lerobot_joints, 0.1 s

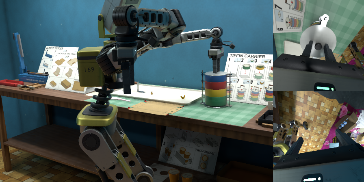R joints 119 12 69 103 59 96 58, 160 -554 1116, 0 0 -100, 0 -100 0, 110. L joints 93 45 -85 63 -91 97 -9, 550 350 983, -1 -1 -100, -45 -89 1, 40. Torso joints 388. Base. Camera 279 -1590 1349, -9 97 -23, 100 8 -5
{"right_j1.pos": 118.5, "right_j2.pos": 12.2, "right_j3.pos": 69.2, "right_j4.pos": 103.5, "right_j5.pos": 59.5, "right_j6.pos": 95.9, "right_j7.pos": 57.6, "right_grip.pos": 100, "left_j1.pos": 93.2, "left_j2.pos": 45.4, "left_j3.pos": -85.3, "left_j4.pos": 63.3, "left_j5.pos": -90.8, "left_j6.pos": 97.5, "left_j7.pos": -8.7, "left_grip.pos": 36, "t1.pos": 388.2, "forward.pos": 0.0, "left.pos": 0.0, "turn_left.pos": 0.0}

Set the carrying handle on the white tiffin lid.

{"right_j1.pos": 118.6, "right_j2.pos": 12.2, "right_j3.pos": 69.2, "right_j4.pos": 103.5, "right_j5.pos": 59.5, "right_j6.pos": 95.8, "right_j7.pos": 57.6, "right_grip.pos": 100, "left_j1.pos": 93.8, "left_j2.pos": 45.4, "left_j3.pos": -85.1, "left_j4.pos": 63.1, "left_j5.pos": -90.7, "left_j6.pos": 98.1, "left_j7.pos": -8.9, "left_grip.pos": 36, "t1.pos": 388.3, "forward.pos": 0.0, "left.pos": 0.0, "turn_left.pos": 0.0}
